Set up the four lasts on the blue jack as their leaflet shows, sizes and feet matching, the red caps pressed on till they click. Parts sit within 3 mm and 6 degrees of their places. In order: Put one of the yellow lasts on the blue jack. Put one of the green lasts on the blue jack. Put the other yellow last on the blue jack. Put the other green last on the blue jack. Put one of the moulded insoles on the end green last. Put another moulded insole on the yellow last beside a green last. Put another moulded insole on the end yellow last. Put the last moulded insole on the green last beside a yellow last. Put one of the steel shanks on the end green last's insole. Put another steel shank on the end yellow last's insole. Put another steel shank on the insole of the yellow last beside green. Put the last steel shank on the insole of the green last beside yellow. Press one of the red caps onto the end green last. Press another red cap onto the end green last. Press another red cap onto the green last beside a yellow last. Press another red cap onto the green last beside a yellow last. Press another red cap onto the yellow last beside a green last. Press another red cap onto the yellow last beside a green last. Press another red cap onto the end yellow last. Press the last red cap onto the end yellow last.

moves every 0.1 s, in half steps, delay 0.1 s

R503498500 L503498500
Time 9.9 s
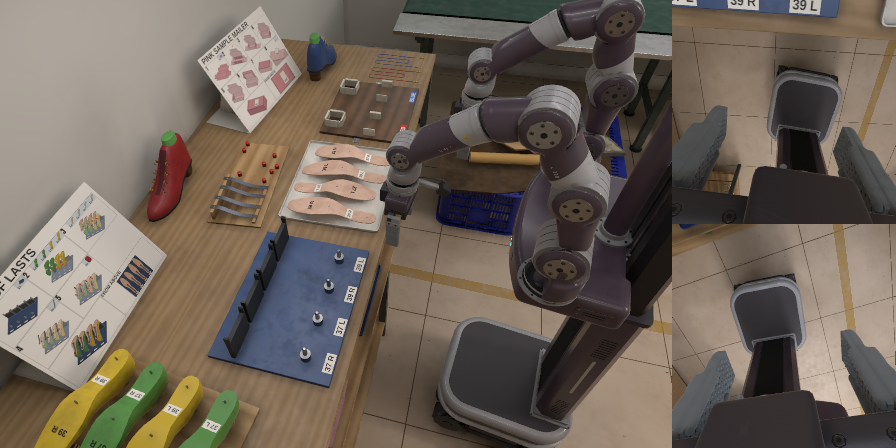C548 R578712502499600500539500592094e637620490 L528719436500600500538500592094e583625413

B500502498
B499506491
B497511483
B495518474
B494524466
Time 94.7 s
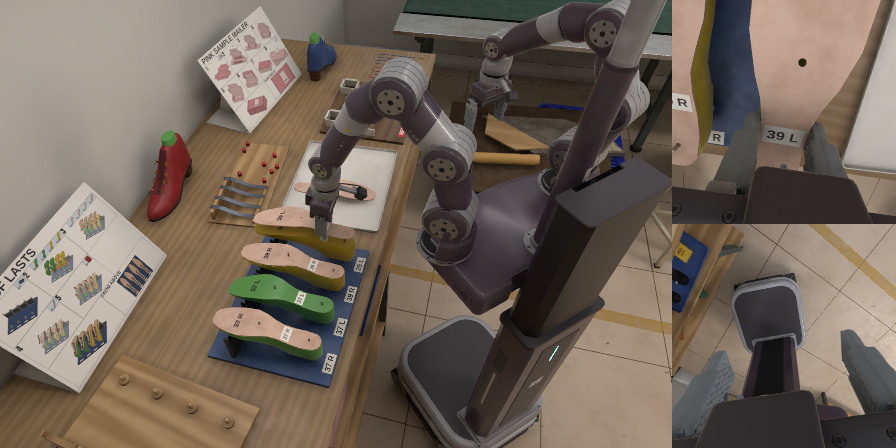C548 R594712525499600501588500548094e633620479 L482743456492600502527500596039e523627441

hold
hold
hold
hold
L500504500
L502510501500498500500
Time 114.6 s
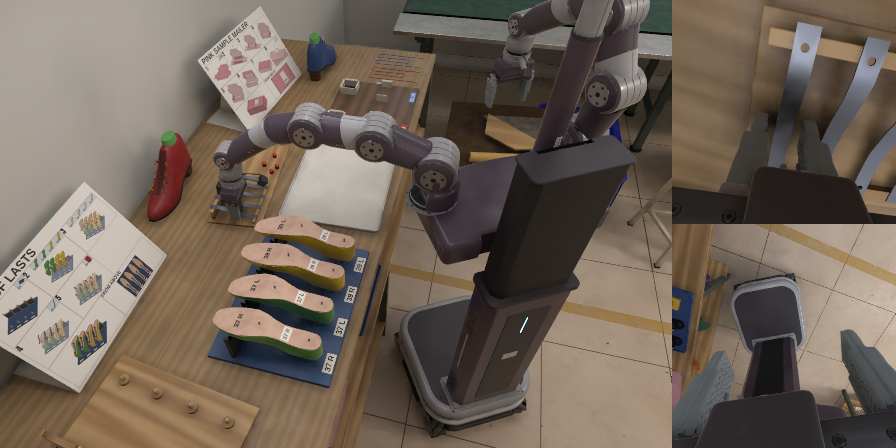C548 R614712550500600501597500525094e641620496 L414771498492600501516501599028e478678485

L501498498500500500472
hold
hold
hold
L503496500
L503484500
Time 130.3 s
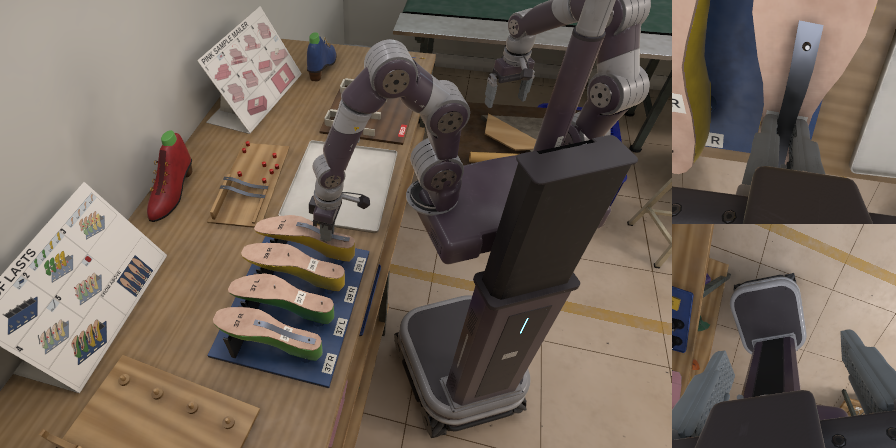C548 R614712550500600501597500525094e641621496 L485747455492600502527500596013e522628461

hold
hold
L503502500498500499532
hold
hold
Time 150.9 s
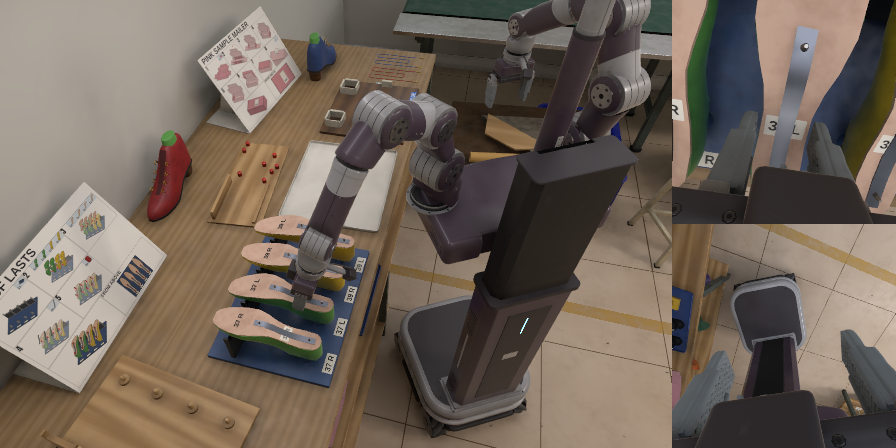C548 R614712550500600501597500525094e641621496 L470747408476597506526500596045e517638434

L500462513500504500500
L497446529500508500500
L490446556500514500500
L483460591502522501500
L478474616502530504500
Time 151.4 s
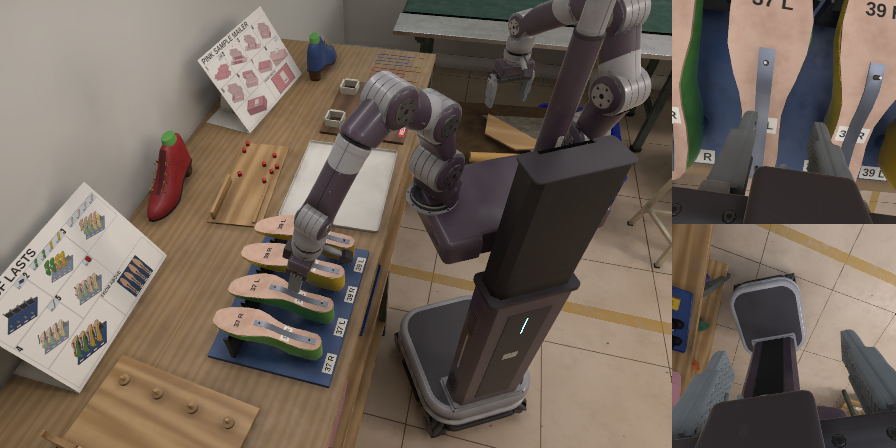C548 R614712550500600501597500525094e641621496 L468737416476597508534501594045e520632441

L475480626502532504500
L475484629503532503500
L475490629505534504500
L475496629505534504500
L475500629506534502500
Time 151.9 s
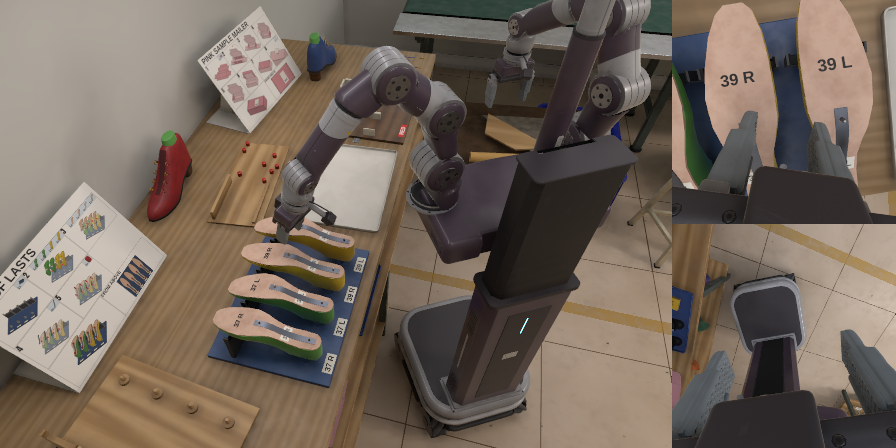C548 R614712550500600501597500525094e641621496 L460733449477596515560501580045e521628455

L475504629506534502500
L475510629506532502500
L475516629506532502500
L477522628506532502500
L479528625506532502500
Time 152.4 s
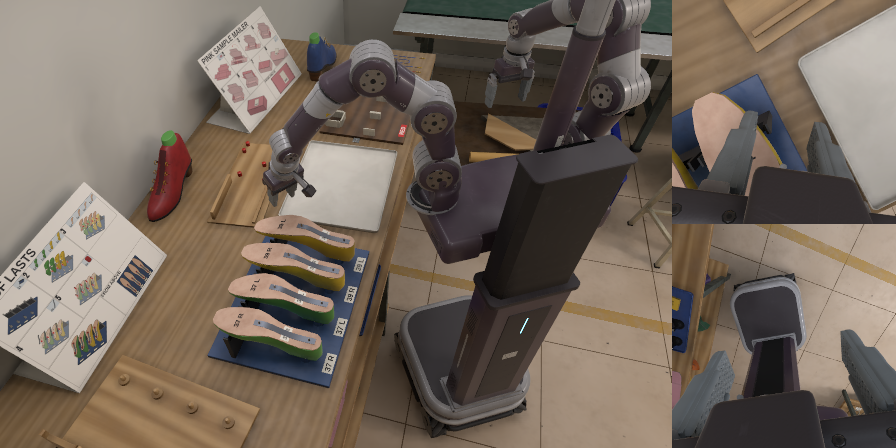C548 R614712550500600501597500525094e641621496 L452737487483595525582500557045e511633469

L478534623506532502500
L478540623506532502500
L479542622506532502500
L480542620506530502500
L479542619506530502500
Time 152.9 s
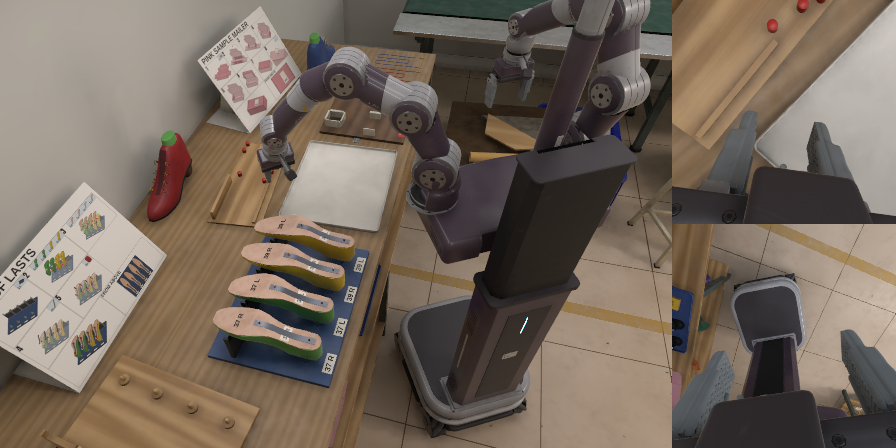C548 R614712550500600501597500525094e641621496 L445748519491594532595499530045e499645485

L479542619506530502500
L480542615505530504500
L483536604505528504500
L485530588506522502500
L488522565506516502500
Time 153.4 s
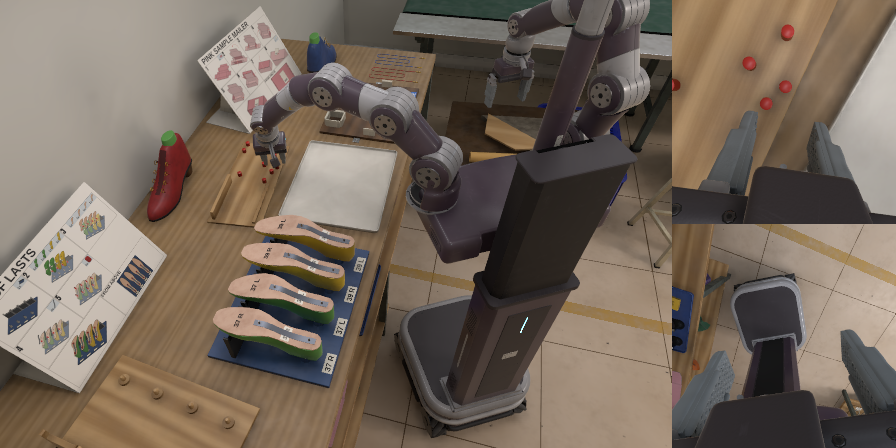C548 R614712551500600501597500525094e641621496 L439759547499593535600499505045e491664500

L492516545503512503500
L497508526503508503500
L501502511
hold
hold
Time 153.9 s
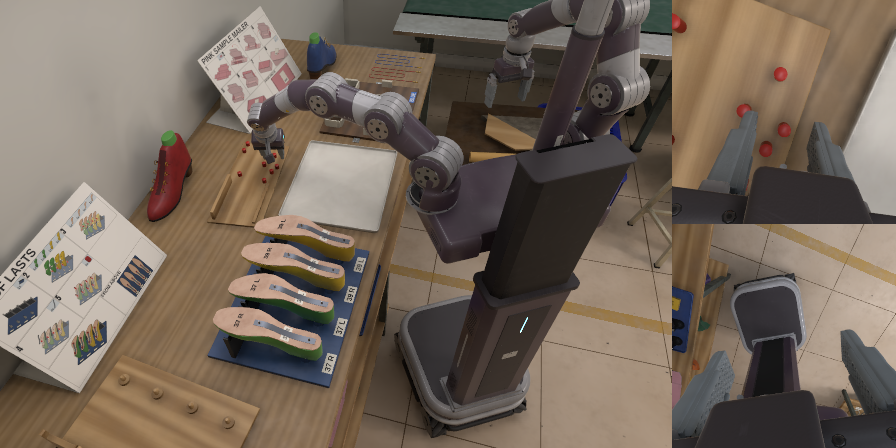C548 R614712550500600501597500525094e641621496 L438761554500593537600500499045e489670504

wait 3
L501498496
hold
L503496497
hold
hold
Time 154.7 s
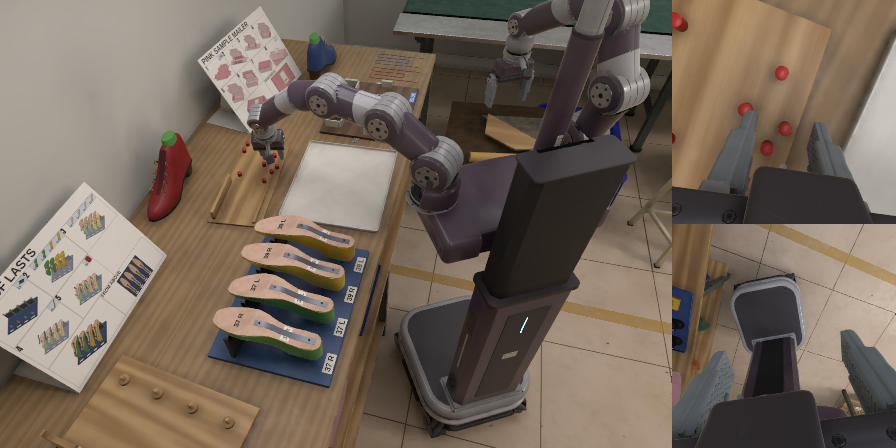C548 R614712550500600501597500525094e641621496 L438761554500593537600500499045e489670503

L504506501500500500482
L507518501
L509530502497500500500
L509538502
L506534499
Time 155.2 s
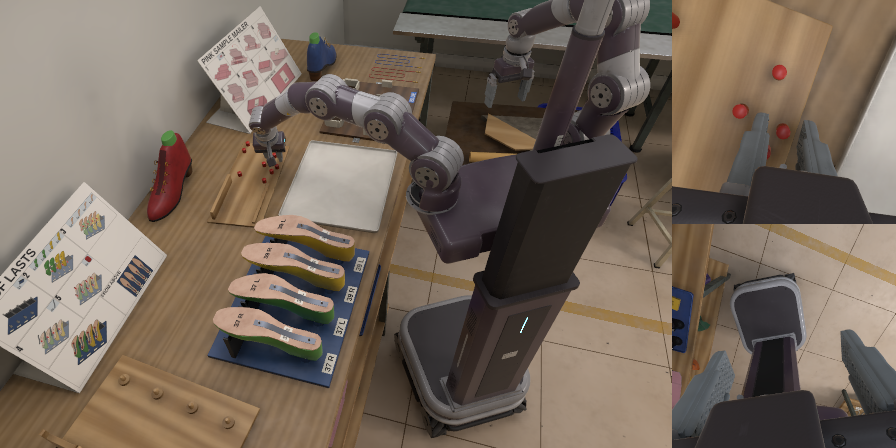C548 R614712550500600501597500525094e641621496 L439765554500593536600500499027e489672504

L503522497
L503510497
hold
hold
L503498500500500500473
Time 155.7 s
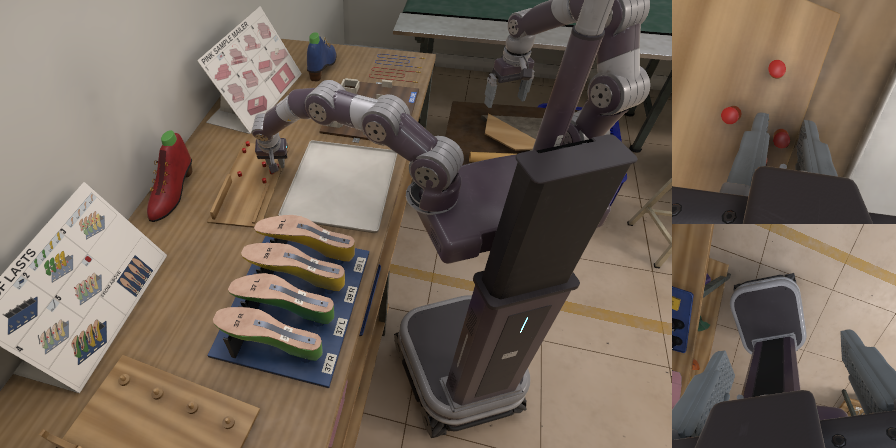C548 R614712550500600501597500525094e641621496 L439771554500593536600500499027e488676505

hold
hold
hold
L501494498
L501484498
L503468497
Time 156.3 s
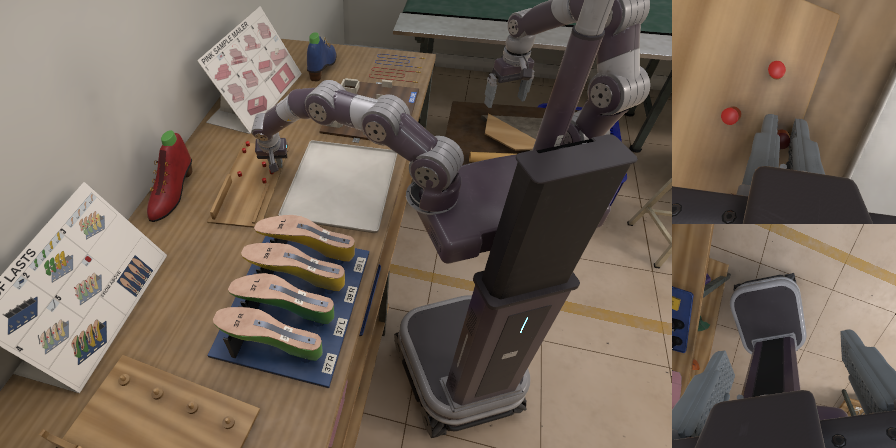C548 R614712551500600501597500525094e641621496 L439771554500593536600500499013e488676505

L504450488500496500500
L507438472500488500500
L512440438500472500500
L517448403500458500500
L520454385500452500500
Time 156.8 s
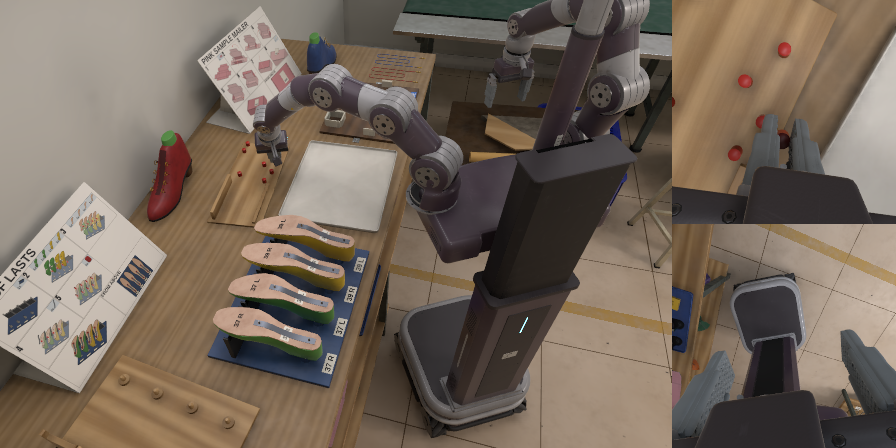C548 R614712551500600501597500525094e641621496 L441756542492593536598501519013e494658497

L521456378498450499500
L522456377497448497500
L522456377497446497500
L522456377498446499500
L522456374498448499500
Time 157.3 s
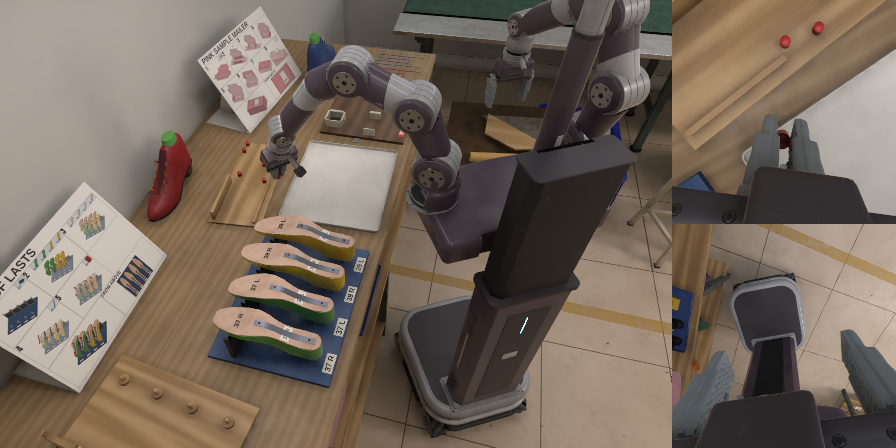C548 R614712550500600501597500525094e641621496 L447745510476593529578501562013e506639480

L522456374498448499500
L522458374498446499500
L523464372497446497500
L523470370497444497500
L524478368496444499500
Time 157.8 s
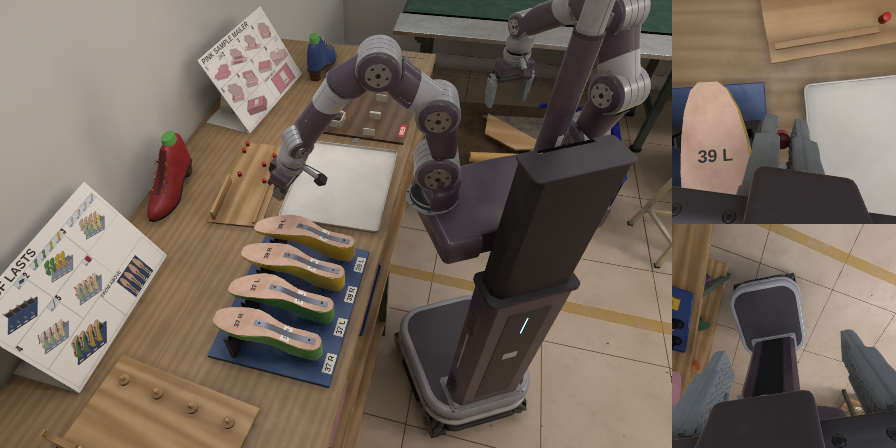C548 R614712550500600501597500525094e641621496 L453734476466593515540500592013e519629467

L526484366497444500500
L526490366497442500500
L527496365497442497500
L526500362497442497500
L528504363497442497500
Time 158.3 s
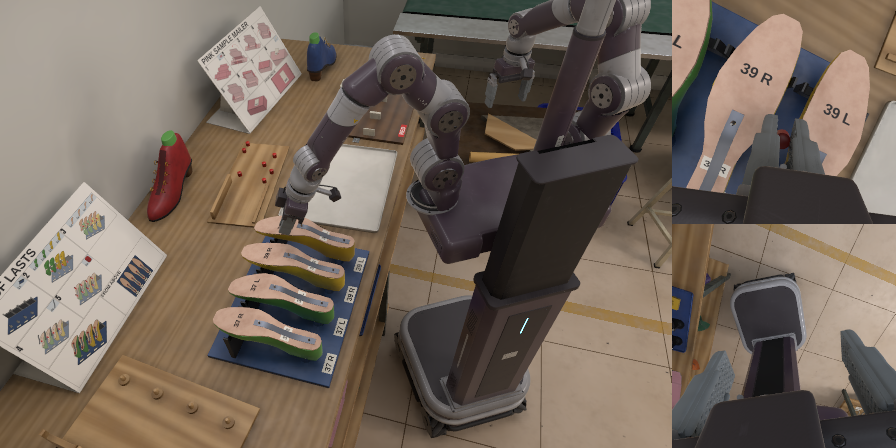C548 R614712550500600501597500525094e641621496 L459732445464593498495500600013e524625460

L530508365497442500500
L530510365497442500500
L531512363496442499500
L532514364496444499500
L530518367496444499500
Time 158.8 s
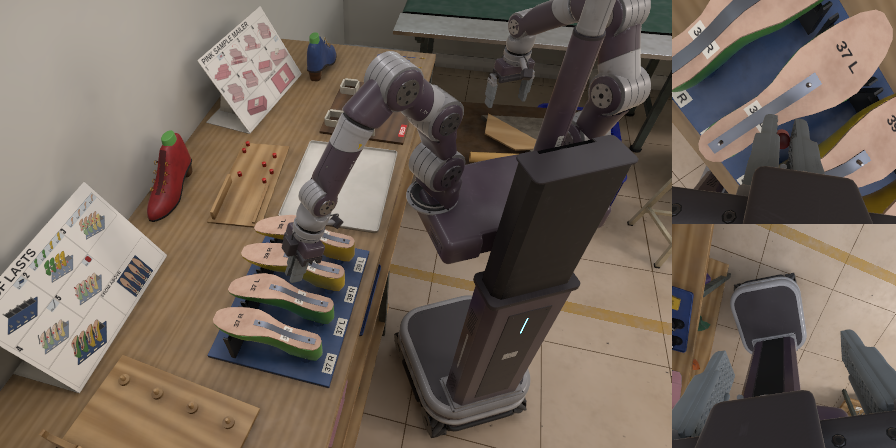C548 R614712550500600501597500525094e641621496 L468735406471593479442500581013e522628445

L529520375496446499500
L527520393497454500500
L523518414497462500500
L516512439497474500500
L511508460497482500500
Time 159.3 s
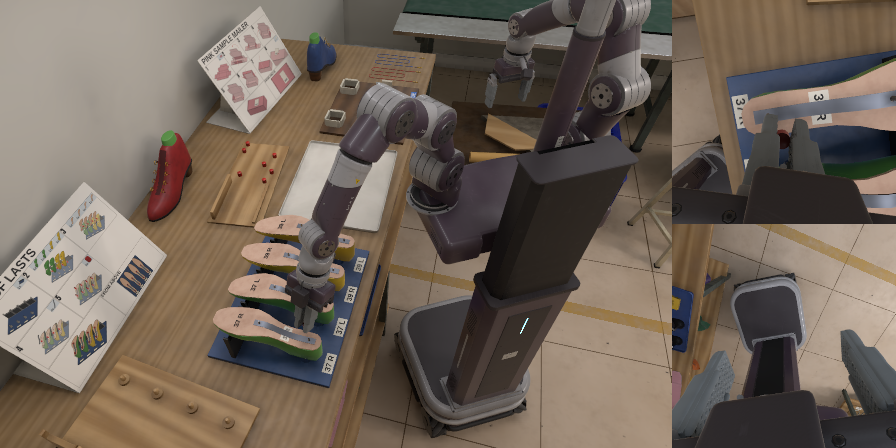C548 R614712550500600501597500525094e641621496 L474741381481593469416501554013e518636433

L505504481
hold
hold
L502496501
hold
L502498501
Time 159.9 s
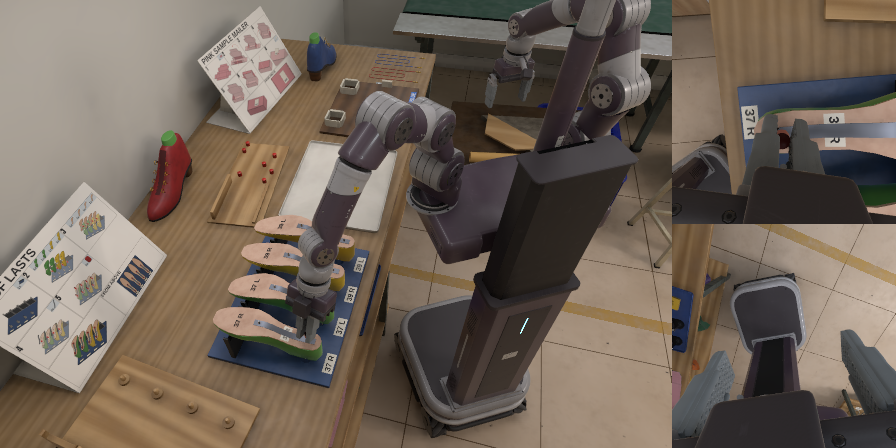C548 R614712550500600501597500525094e641621496 L475741378482593468414501551013e518637432

L502506504
L501512506
L500512503
L502510501
L502510501
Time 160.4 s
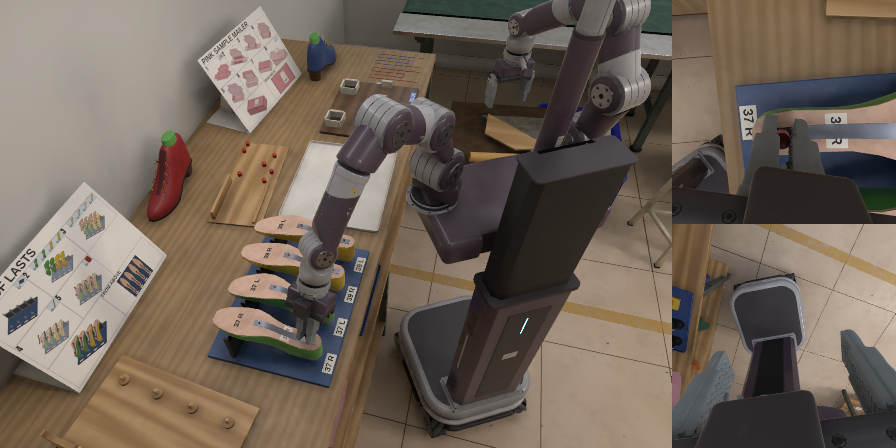C548 R614712550500600501597500525094e641621496 L474744379483593468414501551013e517638431

L502508501
hold
L502500501500500500500
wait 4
L500498503
L502498504
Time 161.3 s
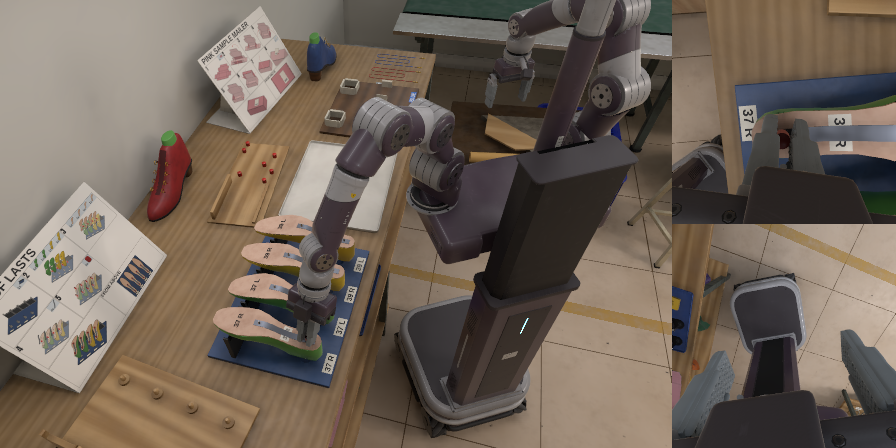C548 R614712550500600501597500525094e641621496 L475746379483593468414502551013e516639430

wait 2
L500498503
hold
L500502503
L500508503
L502514504
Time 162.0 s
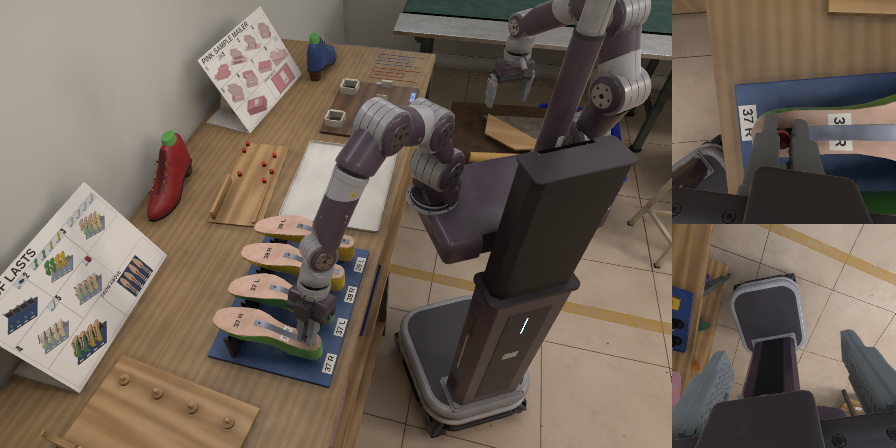C548 R614712550500600501597500525094e641621496 L475746379483593468414502551013e516639431

L502516504
L502520504
hold
L502514504
L502510504
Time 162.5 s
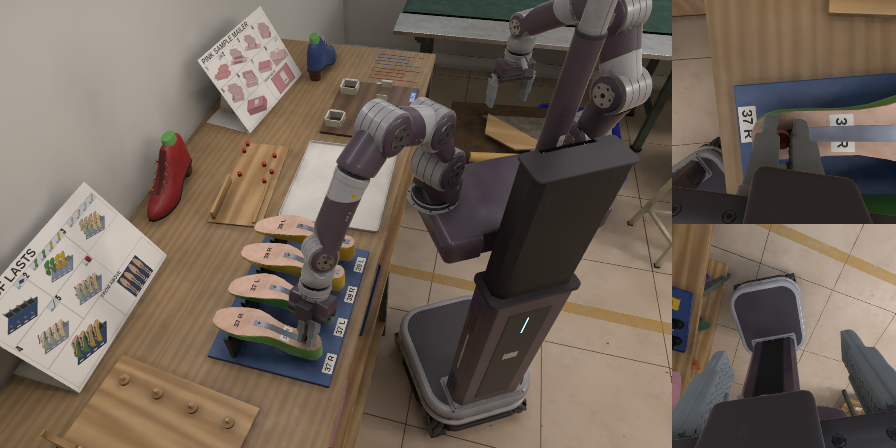C548 R615712550499600501597500525094e641621496 L475747379482593467414501551013e516640430

L502504504
L502496504
L500494503
hold
hold
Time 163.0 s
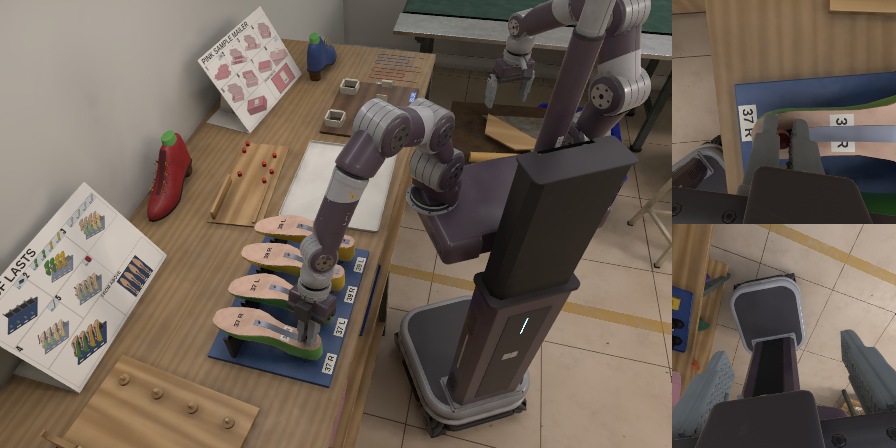C548 R614712550500600501597500525094e641621496 L475747379483593468414502551013e516640430

L502498504
L502500504
L502502504
hold
hold
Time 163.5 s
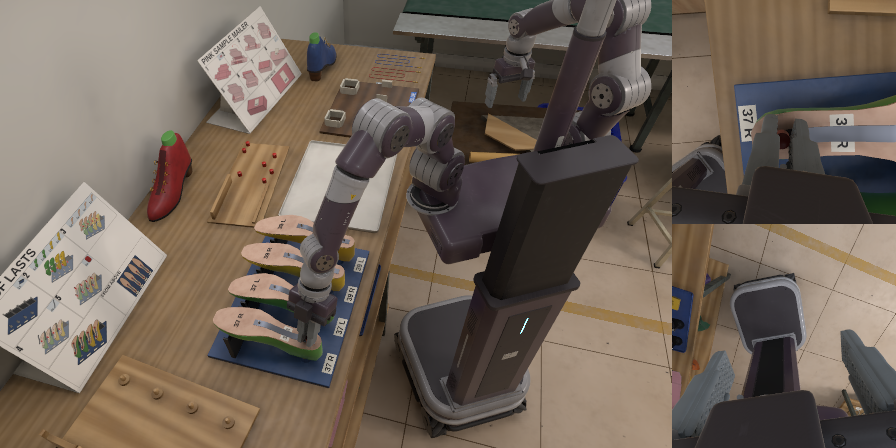C548 R614712550500600501597500525094e641621496 L475747379483593467414502551013e516640430

L502500504500500500533
hold
hold
hold
L502490501
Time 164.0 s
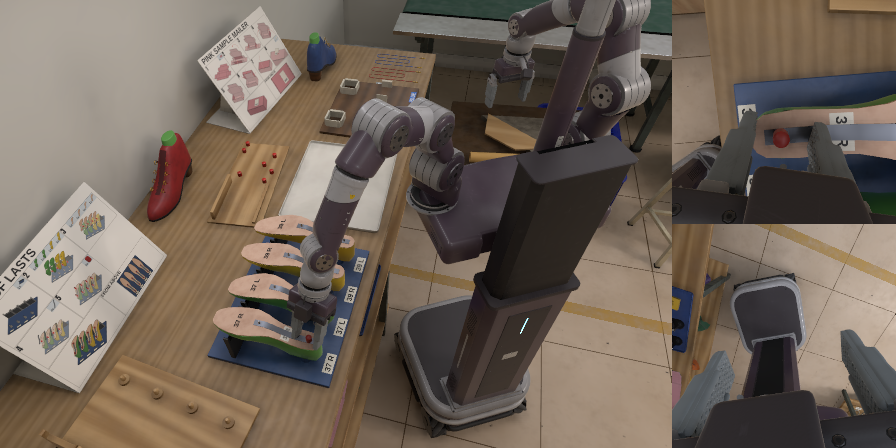C548 R614712550500600501597500525094e641621496 L475747379483593467414502551046e516640431

L500476503
L499462517500504500500
L493452541501510498500
L486454571501518498500
L477468602504526498500
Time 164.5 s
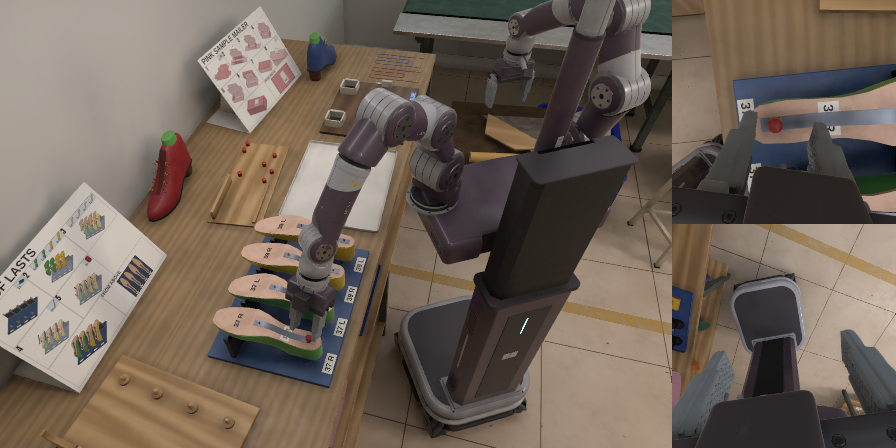C548 R614712550500600501597500525094e641621496 L473739385482593469416502555046e519633438

L472480624504532498500
L470484633504536498500
L470484635504536498500
L472488637505536497500
L472494637505536497500
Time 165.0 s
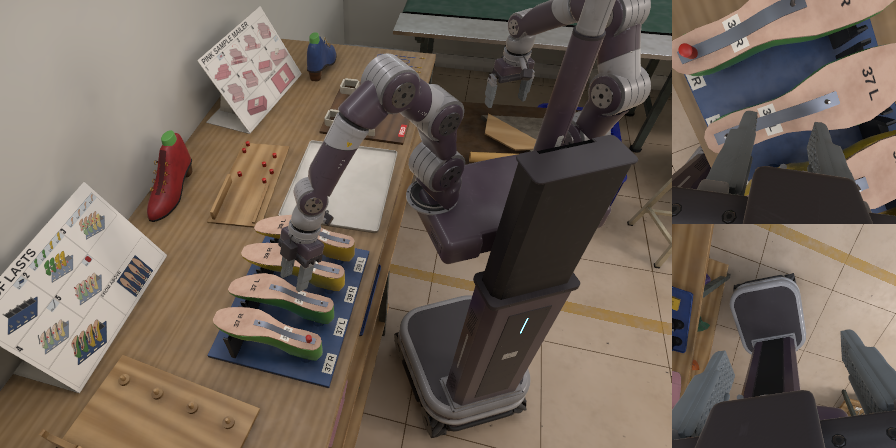C548 R614712550500600501597500525094e641621496 L465733417475594477436502577046e522627453

L471498638505536497500
L471500638505536497500
L472500637505538497500
L474504638504538495500
L472506637503536497500
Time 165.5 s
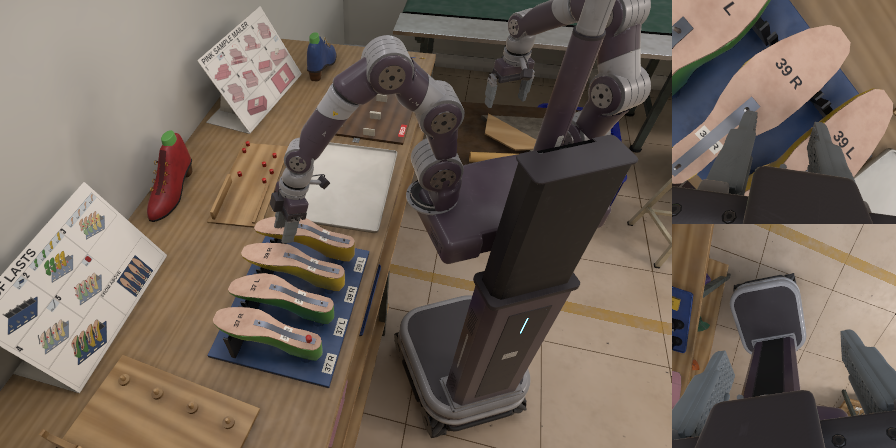C548 R614712550500600501597500525094e641621496 L456733453473595487465502594046e519627465

L472512637504536498500
L473518635505536497500
L474526634504536495500
L474534631503536497500
L475542629503536497500
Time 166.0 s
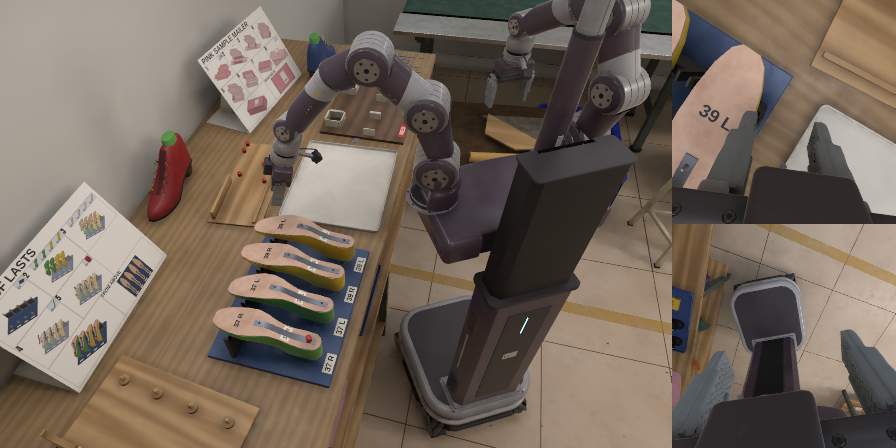C548 R614712550500600501597500525094e641621496 L449737485474596496493502600046e512631476

L475546626503534497500
L476548625503534497500
L476548625503534497500
L478548623503534500500
L479546622503534500500
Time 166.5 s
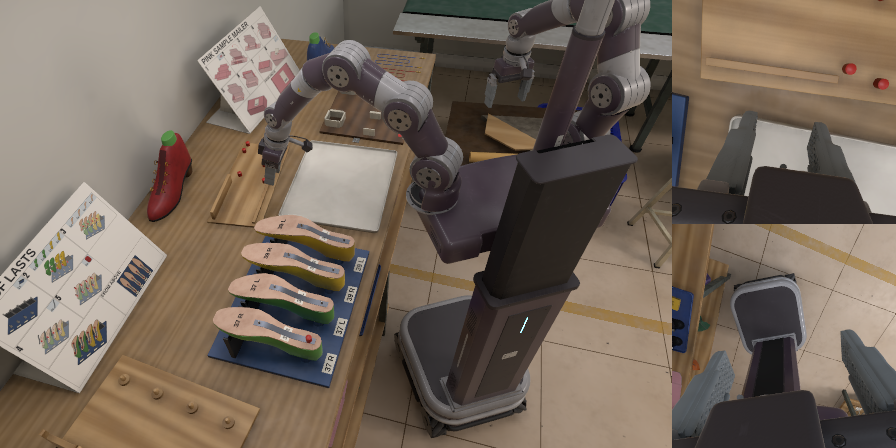C548 R614712550500600501597500525094e641621496 L440751521478598504527502596046e498649497

L481542610501530498500
L483536594501526498500
L488526572503520500500
L493518551503514500500
L496508527503508500500
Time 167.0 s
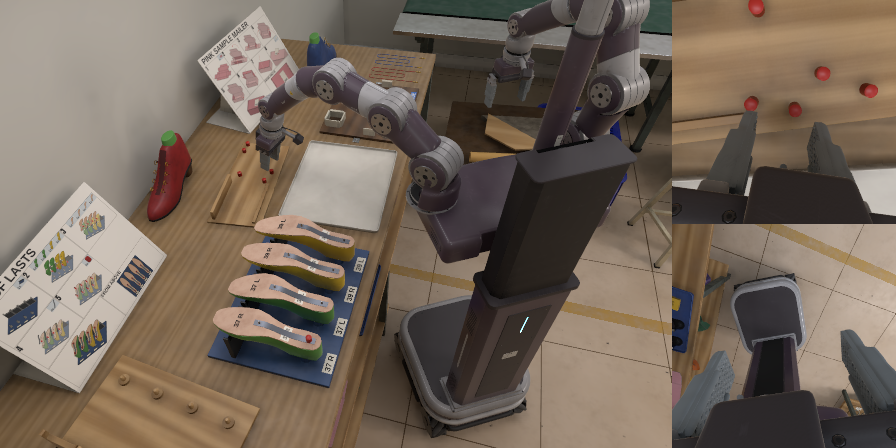C548 R614712551500600501597500525094e641621496 L435761546482598509548501588046e493666509

L500502510
hold
hold
L503498500
hold
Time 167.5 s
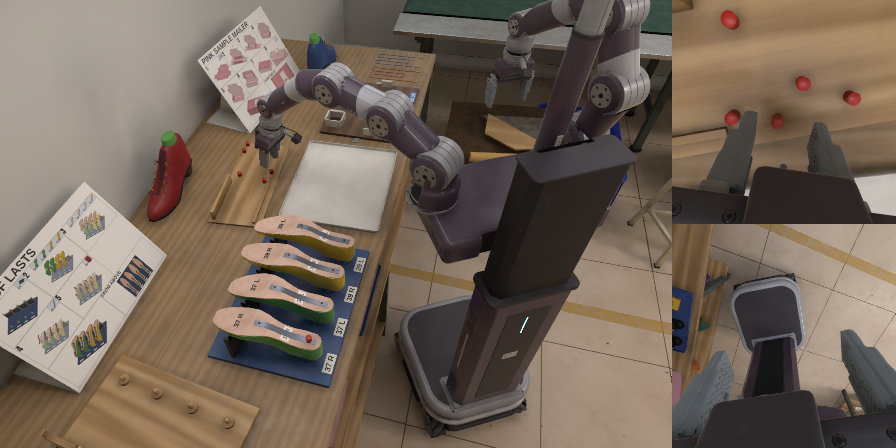C548 R614712551500600501597500525094e641621496 L435762548482598510550500586046e493667509

hold
hold
L503496497
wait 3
L501508496500500500481
L499520494
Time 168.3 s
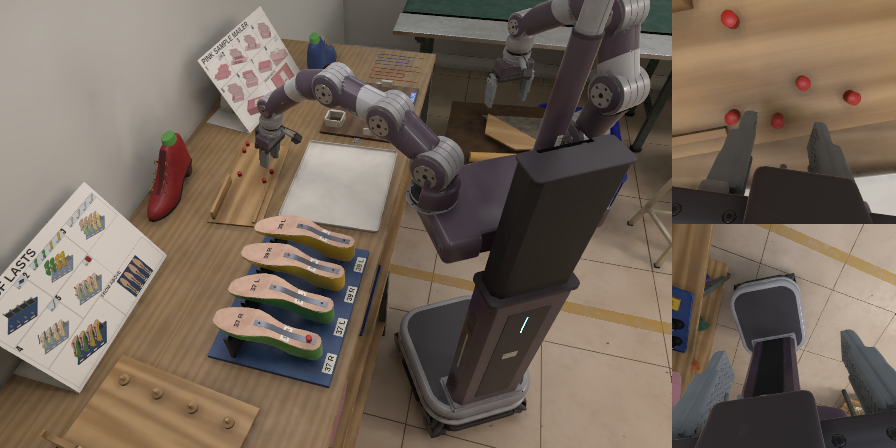C548 R614712551500600501597500525094e641621496 L435762548482598510550500586035e493667509

L499532494499500502500
L499538494
L501534496
L503522497
L504510498
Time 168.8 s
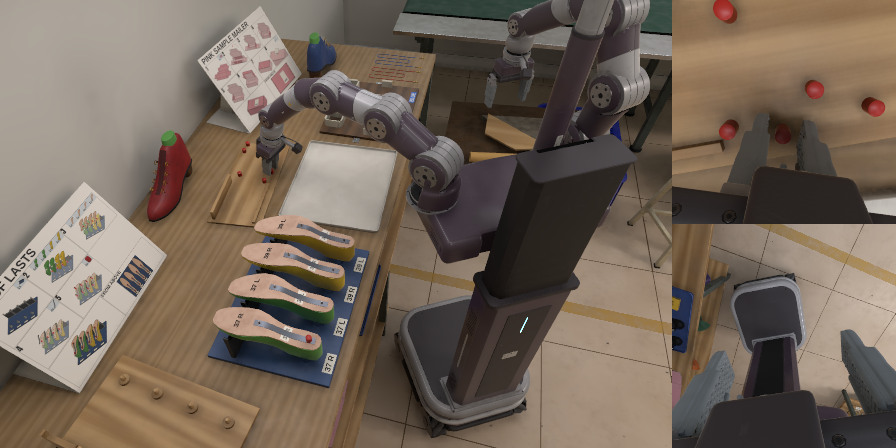C548 R614712551500600501597500525094e641621496 L434771547482598509550501586027e491673510

hold
hold
hold
L501498498500500500473
hold
hold
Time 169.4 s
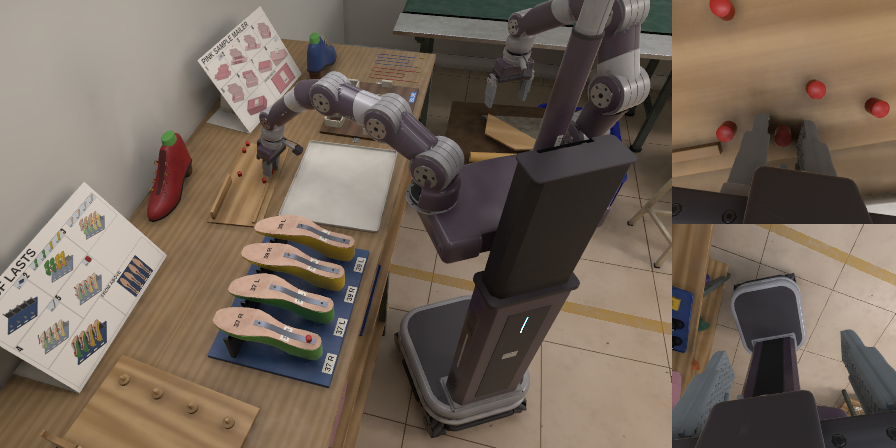C548 R614712551500600501597500525094e641621496 L434772547482598509550501586013e491674510

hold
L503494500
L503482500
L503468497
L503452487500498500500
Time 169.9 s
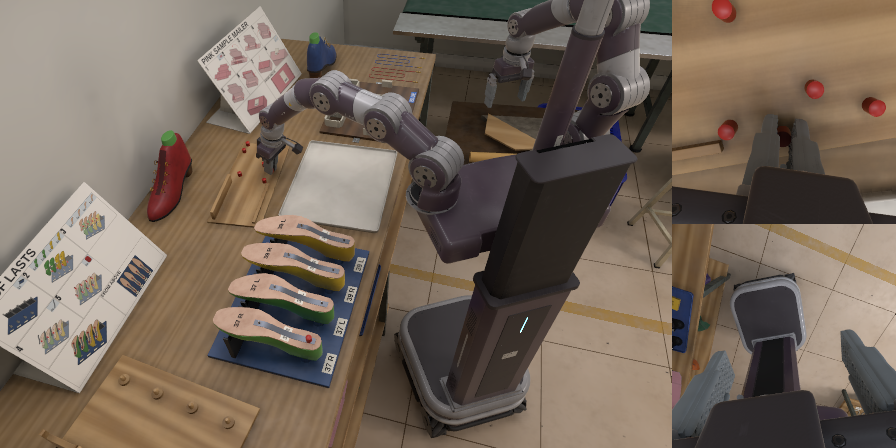C548 R614712551500600501597500525094e641621496 L434770547482598509550501586013e491673510

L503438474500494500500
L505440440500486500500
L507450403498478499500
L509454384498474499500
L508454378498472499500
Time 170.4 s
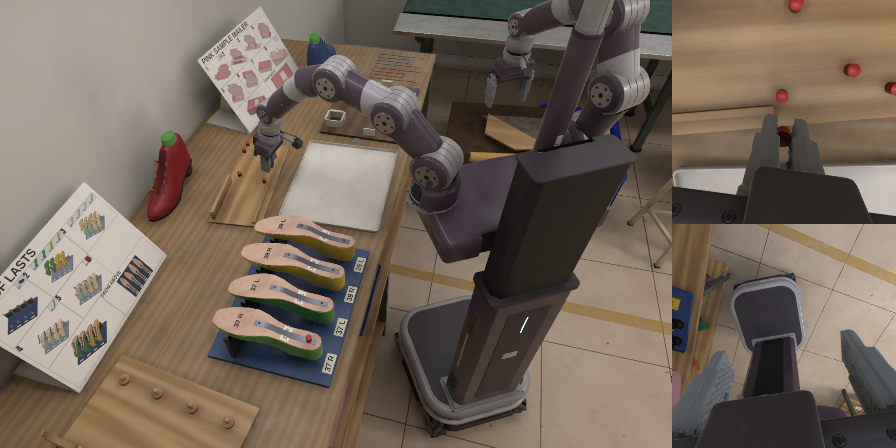C548 R614712550500600501597500525094e641621496 L435755529480598507537501593013e495655499

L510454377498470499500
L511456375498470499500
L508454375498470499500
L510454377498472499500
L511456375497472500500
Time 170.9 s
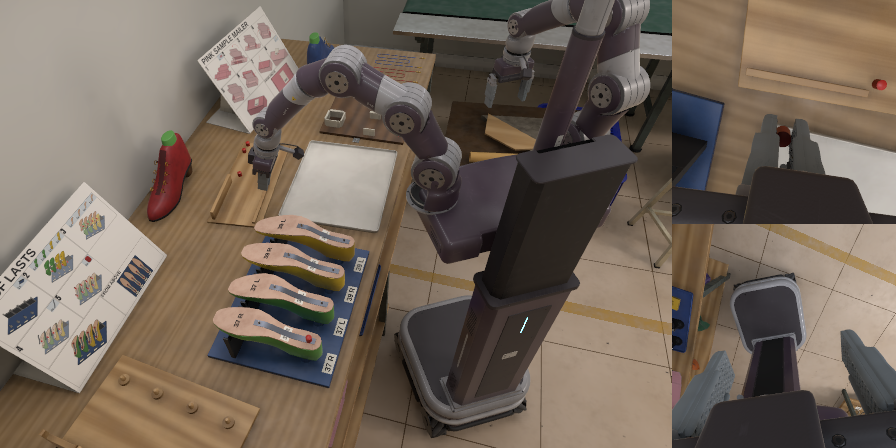C548 R614712550500600501597500525094e641621496 L437744499479598503514500599013e499643485

L511460372497470500500
L509468371497468497500
L509478371497468497500
L509486371497470500500
L510488369497470500500
